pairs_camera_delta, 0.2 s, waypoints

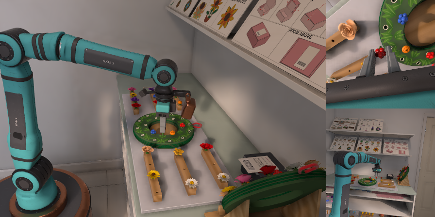R -1 73 1035, -4 89 45, 9 -45 89, 23. Base. Camera 1499, 4 -89 -46

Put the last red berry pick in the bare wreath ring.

position x=-31 y=-29 z=+53 rotation rx=+0.4 ry=+0.0 rz=+0.1 grip=-6
